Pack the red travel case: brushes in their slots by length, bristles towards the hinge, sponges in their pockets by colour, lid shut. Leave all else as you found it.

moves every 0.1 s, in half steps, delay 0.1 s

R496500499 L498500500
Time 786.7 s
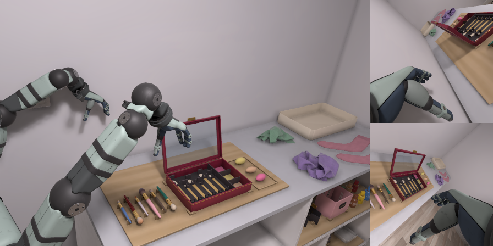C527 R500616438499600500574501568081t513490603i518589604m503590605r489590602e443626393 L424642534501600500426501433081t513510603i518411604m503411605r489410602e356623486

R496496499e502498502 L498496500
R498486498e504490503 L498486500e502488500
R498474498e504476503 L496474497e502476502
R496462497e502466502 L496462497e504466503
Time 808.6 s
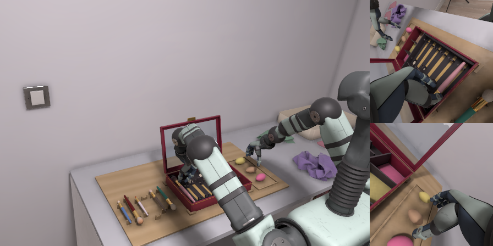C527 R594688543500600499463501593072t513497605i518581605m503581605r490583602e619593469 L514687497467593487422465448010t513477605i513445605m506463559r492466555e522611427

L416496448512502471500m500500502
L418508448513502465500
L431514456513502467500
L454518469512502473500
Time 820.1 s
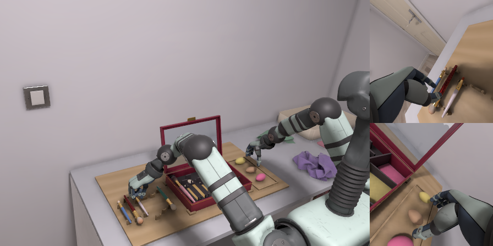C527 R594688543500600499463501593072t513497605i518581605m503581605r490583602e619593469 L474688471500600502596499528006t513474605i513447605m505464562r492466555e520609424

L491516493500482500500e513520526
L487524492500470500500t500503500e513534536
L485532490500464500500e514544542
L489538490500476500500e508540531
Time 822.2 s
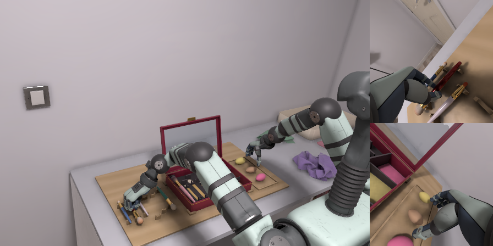C527 R594688543500600499463501593072t513497605i518581605m503581605r490583602e619593469 L469700468500600501586500551002t513472605i513450605m505463561r492466554e522619432

Lm500500497r500500498
Lr500500498
Lm500500497r500500498
L500492498t501489497i501510497r500500498
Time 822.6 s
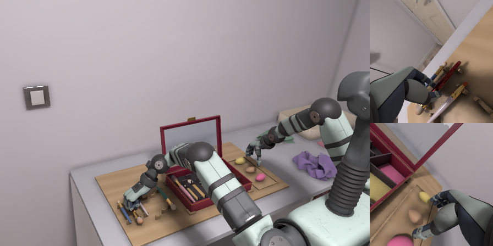C527 R594688543500600499463501593072t513497605i518581605m503581605r490583602e619593469 L470700468500600501586500551002t513471604i514450605m505463557r492466551e522619432

L500478498t501490497i501509497m500500498r500500498
L502458498500502500500t501491497m500500498r500499498
L504442499500508500500i501509497m500500498r500499498
L516438504500518500500t501492497i501508497m500499498
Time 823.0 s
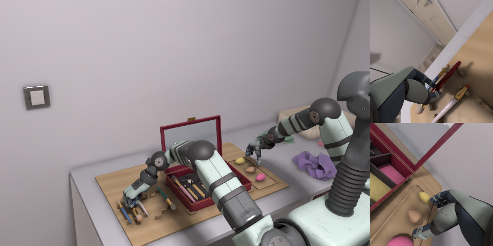C527 R594688543500600499463501593072t513497605i518581605m503581605r490583602e619593469 L469696468500600501586500550002t513471605i514450606m505463555r492466549e523617432

L536452517500530500500t501492498r500499499
L556470530500548500500
L571486540500570500500
L575494543500582500500
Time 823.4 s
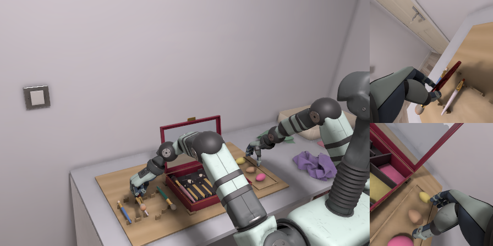C527 R594688543500600499463501593072t513497605i518581605m503581605r490583602e619593469 L476686472500600501596500529003t513472605i513450605m505462553r492465547e527606426

L569496540500584500500i501507498m500500501
L564496537500584500500
L564498537500586498500
L566498537500586498500
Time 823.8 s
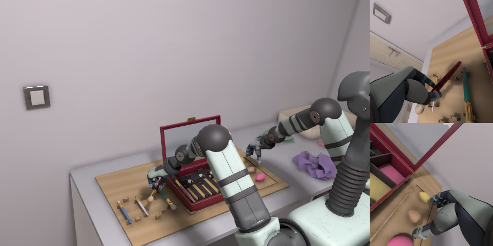C527 R594688543500600499463501593072t513497605i518581605m503581605r490583602e619593469 L492685482499600501594501467003t513471605i513450605m505462554r492465547e527597418

L566496537502584500500
L569498540502584500500
L575498545500584502500e477512493
L579500545499584504500
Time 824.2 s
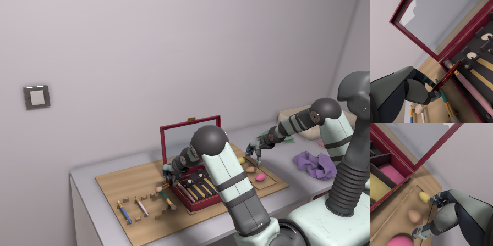C527 R594688543500600499463501593072t513497605i518581605m503581605r490583602e619593469 L506684491499600502556502417003t513471605i513450605m505462554r492465547e524595412

L579500545501586506500
L577502545503586506500
L577502545501584504500
L577502543501584506500
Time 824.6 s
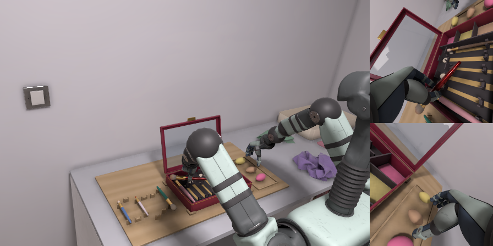C527 R594688543500600499463501593072t513497605i518581605m503581605r490583602e619593469 L523685501496600504495504400003t513471605i513450605m505462554r492465547e521599414

L577504543501586506500
L568512537501580506500
L556524530501572504500
L540528520502556502500
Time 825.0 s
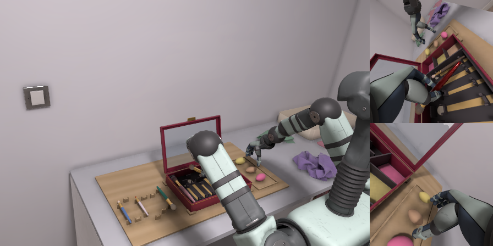C527 R594688543500600499463501593072t513497605i518581605m503581605r490583602e619593469 L538686510494600508437502422003t513471605i513450605m505462554r492465547e524606425

L521522509502536502500
L508514501502518502500
hold
hold
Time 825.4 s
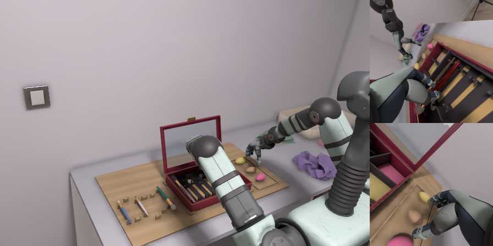C527 R594688543500600499463501593072t513497605i518581605m503581605r490583602e619593469 L544691514494599510416501445003t513471605i513450605m505462554r492465547e526614432

hold
hold
hold
L502504500500504500500
L504508501500506500500
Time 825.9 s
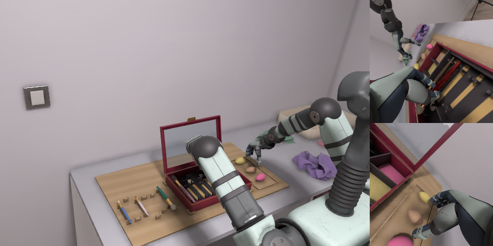C527 R594688543500600499463501593072t513497605i518581605m503581605r490583602e619593469 L544691514494599510416501445003t513471605i513450605m505462554r492465547e526614432

L502512498
L500510498
L502510498498500498500
L502510498497500495500
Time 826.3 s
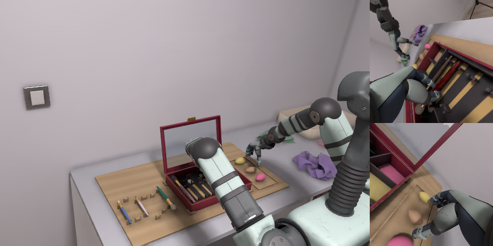C527 R594688543500600499463501593072t513497605i518581605m503581605r490583602e619593469 L544694514495599510415501447003t513471605i513450605m505462554r492465547e526616433

L500510498495500495500
L498506498492500497500
L500502498
hold
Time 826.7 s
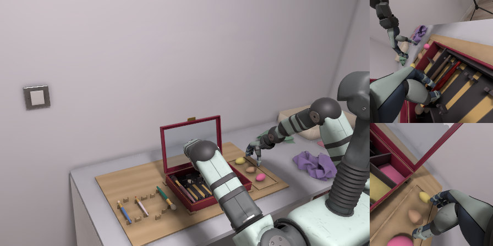C527 R594688543500600499463501593072t513497605i518581605m503581605r490583602e619593469 L544696514498600506415501447003t513471605i513450605m505462554r492465547e526619435

hold
hold
L500500498t500496499i500504499
Lt501500500i500501500
Lt500501500i500499500
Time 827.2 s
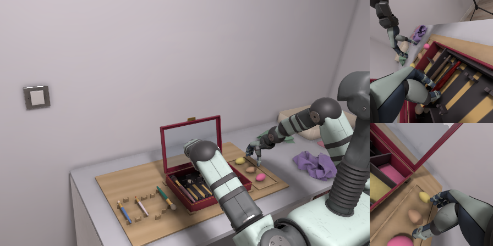C527 R594688543500600499463501593072t513497605i518581605m503581605r490583602e619593469 L544696514498600506415501447003t513471605i513449606m505462554r492465547e526620435

L502500498
Lt500501500i500499500
Lt500501500i500499500
L501496496t500503500i500497500
